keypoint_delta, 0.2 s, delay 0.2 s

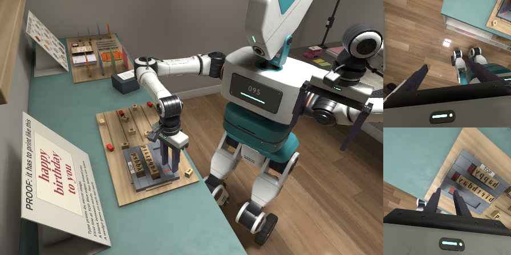R -47 706 644, 0 100 0, -74 0 68, 41. L 366 444 538, 0 100 0, -77 0 64, 128. Base. Camera 779, 3 63 77, 100 -5 0

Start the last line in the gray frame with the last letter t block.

R534500506463500481539500520 L500500500 B500500500
